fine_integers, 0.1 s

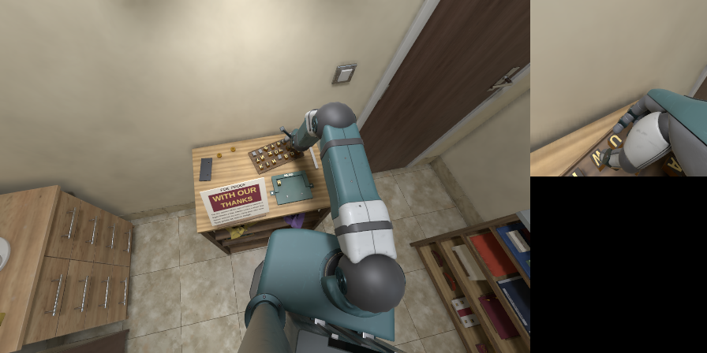R 670 254 53, 11 59 -80, 88 -42 -19, 16, tips 15 25 125, 16 69 126, 7 44 74. Base. Head 14 63. Camera 1 188 950, 44 11 -89, 24 -97 0
66966,25374,5291,-22369,-13126,-5738,1637,1536,2487,12453,1553,6883,12570,666,4365,7443,0,0,0,2449,11044

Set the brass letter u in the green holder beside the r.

67071,25310,5070,-22405,-13067,-5513,1289,1536,2887,12353,1553,6483,12470,663,4378,7399,-9,0,0,2432,11030
